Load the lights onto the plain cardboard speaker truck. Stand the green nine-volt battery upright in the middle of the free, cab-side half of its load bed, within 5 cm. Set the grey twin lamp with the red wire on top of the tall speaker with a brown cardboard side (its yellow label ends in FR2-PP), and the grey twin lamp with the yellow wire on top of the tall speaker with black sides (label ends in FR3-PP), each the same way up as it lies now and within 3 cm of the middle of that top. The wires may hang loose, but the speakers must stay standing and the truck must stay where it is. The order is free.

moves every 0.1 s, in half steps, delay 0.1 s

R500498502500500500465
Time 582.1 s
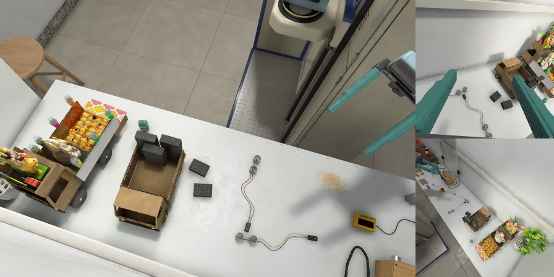C566 R560609301427545449436482575080e568538403

R488506508500502498500
R467520515500506496500
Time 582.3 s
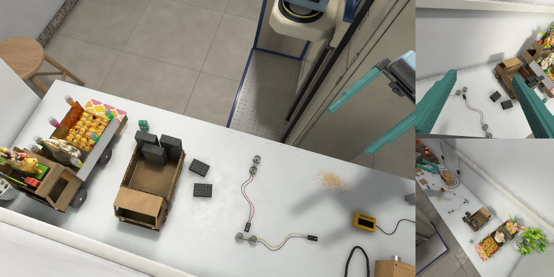C566 R559609301427545449437482575071e568538404

R445534524500510494500
R429544533500514492500
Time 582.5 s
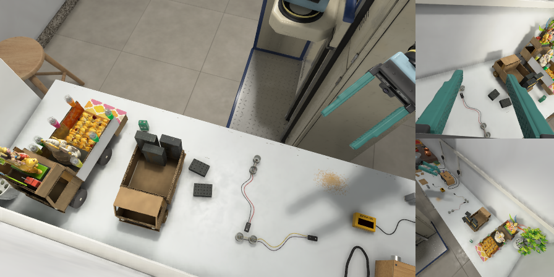C566 R553613303426547452439483577053e567538404

R418550539500516490500
R412554541502518490500
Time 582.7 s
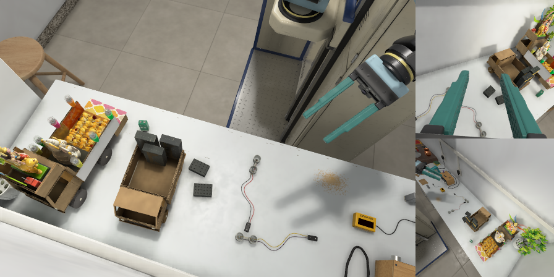C566 R544619308425550456443485581045e566538406

R414556541502518490500
R412558543500516490500
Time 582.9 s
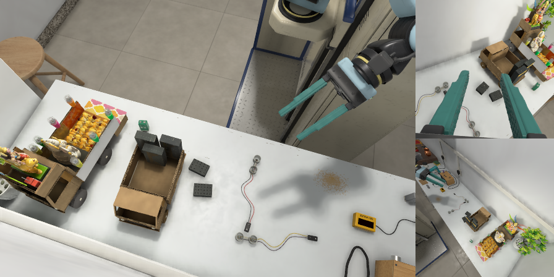C566 R535625312424553462448486585045e563538406

R412556543500516490500
R414554541500518490500
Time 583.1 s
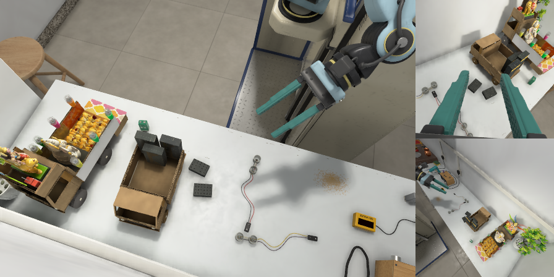C566 R525631317424556467453488588045e561538406

R416554541500518490500
R414554541500518490500
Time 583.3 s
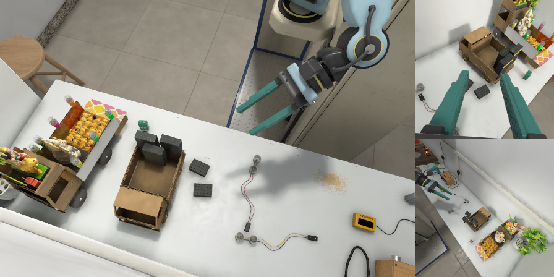C566 R513639322424559473460490591045e557539404

R414554541498518490500
R414554541498516490500e450516488
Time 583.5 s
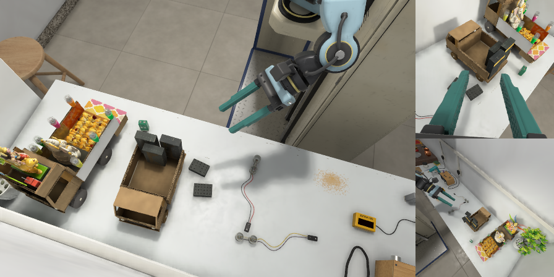C566 R504645327425562478466492594045e553541403

R414554541498516492500
R416554541498518492500
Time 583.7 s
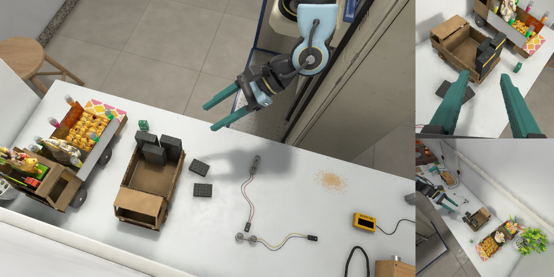C566 R497650330425564481471493595045e547542402

R416554541498518490500
R416554539498518490500
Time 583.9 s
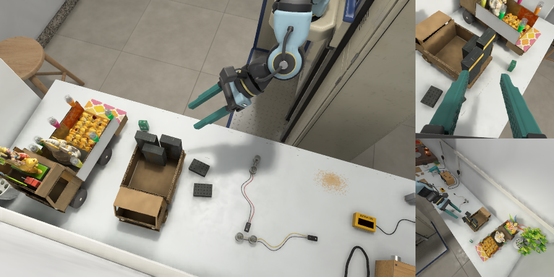C566 R487656334427567486477495597045e542545400

R416556539498518492500
R416558541498516492500
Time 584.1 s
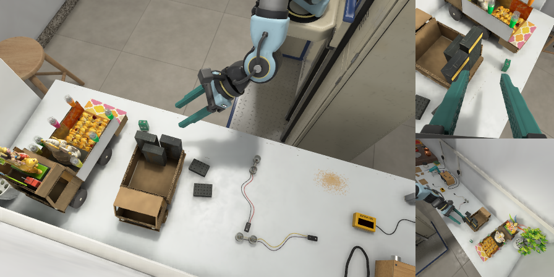C566 R478662338428569491484496599045e535548399

R420560539498516492500
R424564537496516492500
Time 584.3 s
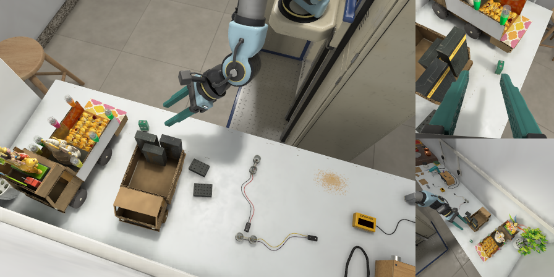C566 R467671343431572496492498600045e529552397

R427570535496516492500e432546493
R431572533498514492500e432552495
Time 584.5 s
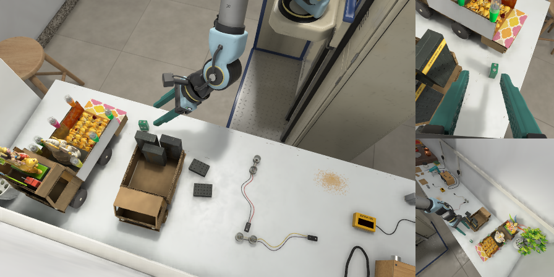C566 R461677346433574498496499600045e522557397

R441566528498512494500e442548494
R455552522498510496500
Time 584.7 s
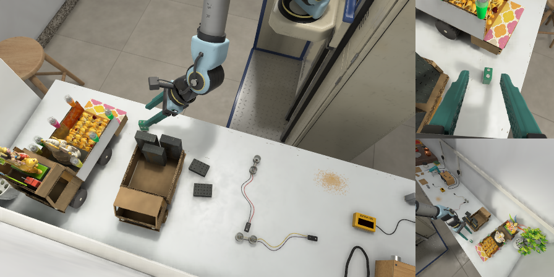C566 R454685349435576501501499600045e515563396

R473532515498506498500
R492514506
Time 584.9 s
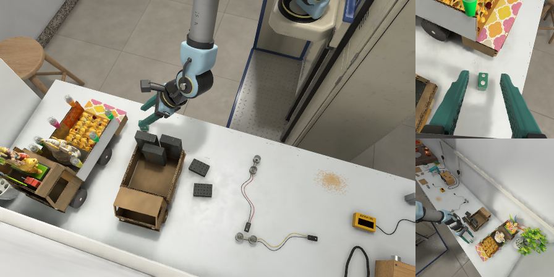C566 R451689351436576503504500600045e512566395

R500500502
hold
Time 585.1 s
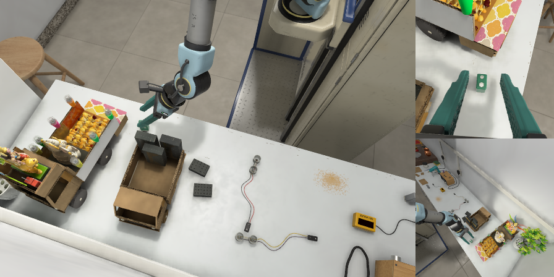C566 R451689351435576503504500600045e511566395

hold
R500498500
hold
R500496500
hold
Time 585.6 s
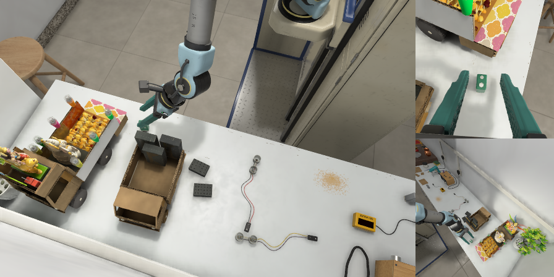C566 R451689351435576502504500600045e512566395

hold
R500502500
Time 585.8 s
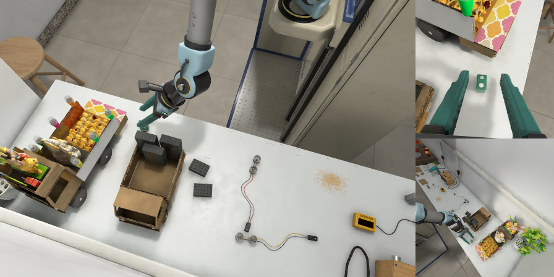C566 R451689351435576502504500600045e512566395

R500516500
R498532498
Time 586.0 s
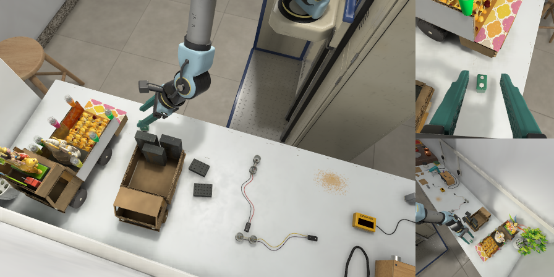C566 R451691351435576502504500600045e511567395

R492544498
R490550498500498500500
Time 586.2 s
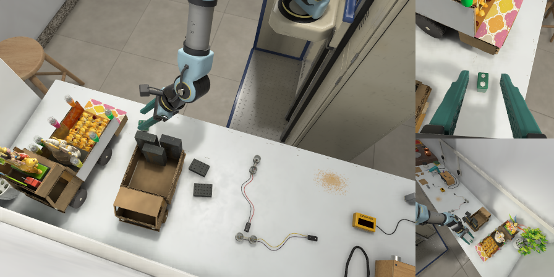C566 R450696351435576503504500600045e508570393

R492542500
R494528500
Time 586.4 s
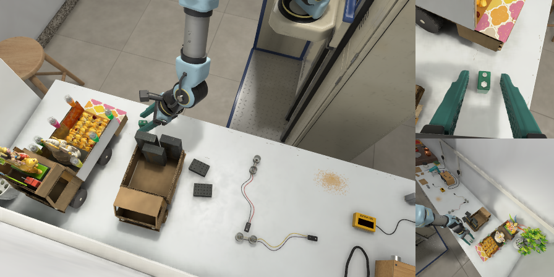C566 R449701351436576502503500600045e506574391

R496514500500500502500
hold
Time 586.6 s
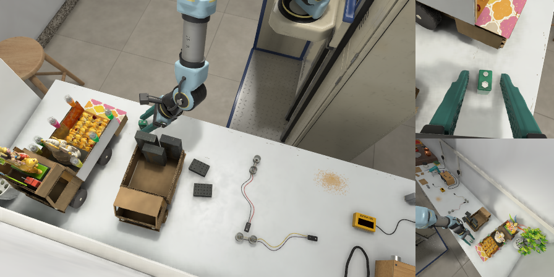C566 R448703350435576502503500600045e505576390

hold
hold
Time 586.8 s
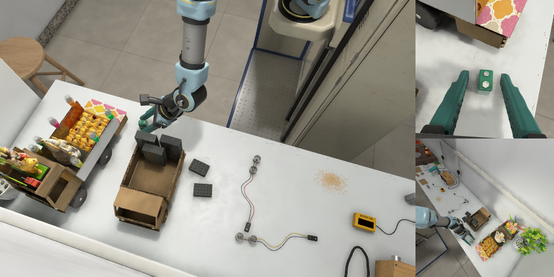C566 R448703350435576502503500600045e505576390

hold
R500498502500500500467
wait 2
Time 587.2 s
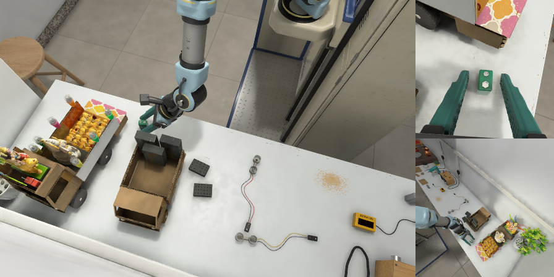C566 R448703351435576502503500600039e505576390

hold
hold
